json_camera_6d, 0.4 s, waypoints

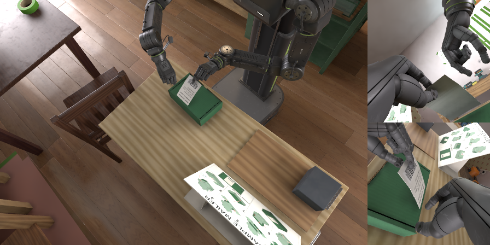R -52 -188 1102, 11 38 92, 48 79 -38, 15, tips 13 20 105, 13 58 106, 6 37 62, -8 34 56, -18 33 50. L 46 -176 1086, -58 79 19, 34 3 94, 0, tips 14 -36 103, 14 -44 105, 6 -38 53, -8 -36 47, -18 -35 43. Base. Camera 1071, -11 -38 -92
{"right": {"position": [-0.052, -0.188, 1.102], "rotation": [0.870, -0.485, 0.094, 0.481, 0.788, -0.384], "gripper": 0.015, "thumb": [0.013, 0.020, 0.105], "index": [0.013, 0.058, 0.106], "middle": [0.006, 0.037, 0.062], "ring": [-0.008, 0.034, 0.056], "little": [-0.018, 0.033, 0.050]}, "left": {"position": [0.046, -0.176, 1.086], "rotation": [-0.739, -0.610, 0.287, 0.344, 0.025, 0.939], "gripper": 0.000, "thumb": [0.014, -0.036, 0.103], "index": [0.014, -0.044, 0.105], "middle": [0.006, -0.038, 0.053], "ring": [-0.008, -0.036, 0.047], "little": [-0.018, -0.035, 0.043]}, "base": [0.000, 0.000, 0.000]}

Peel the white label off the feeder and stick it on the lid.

{"right": {"position": [-0.012, -0.154, 1.100], "rotation": [0.909, -0.412, 0.066, 0.403, 0.827, -0.392], "gripper": 0.015, "thumb": [0.013, 0.020, 0.105], "index": [0.012, 0.058, 0.106], "middle": [0.006, 0.037, 0.063], "ring": [-0.009, 0.034, 0.055], "little": [-0.018, 0.033, 0.050]}, "left": {"position": [0.064, -0.170, 1.125], "rotation": [-0.738, -0.610, 0.287, 0.345, 0.024, 0.938], "gripper": 0.000, "thumb": [0.016, -0.044, 0.100], "index": [0.016, -0.035, 0.100], "middle": [0.006, -0.037, 0.053], "ring": [-0.008, -0.036, 0.047], "little": [-0.018, -0.034, 0.043]}, "base": [0.000, 0.000, 0.000]}
